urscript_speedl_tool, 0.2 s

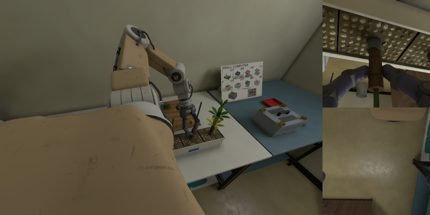R 380 308 -185, 0 100 0, -23 0 97, 126, tips 0 -74 146, 0 74 147. L 160 478 370, 29 87 -41, 82 0 57, 12, tips 0 14 146, 0 -14 146. Base. Head 77 40. Camera 615, 0 65 76, 100 0 0

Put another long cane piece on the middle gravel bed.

speedl(in_tool([0.000, 0.000, 0.000, 0.00, 0.00, 0.00]), a=5) # right
rq_move(0) # right
set_thumb([0.000, 0.000, 0.000]) # right
set_index([0.000, 0.000, 0.000]) # right
speedl(in_tool([0.000, 0.000, 0.000, 0.00, 0.00, 0.00]), a=5) # left
rq_move(228) # left
set_thumb([0.000, 0.049, 0.018]) # left
set_index([0.000, -0.066, 0.021]) # left
set_base([0.000, 0.000, 0.00])
set_head([0.00, 0.00])
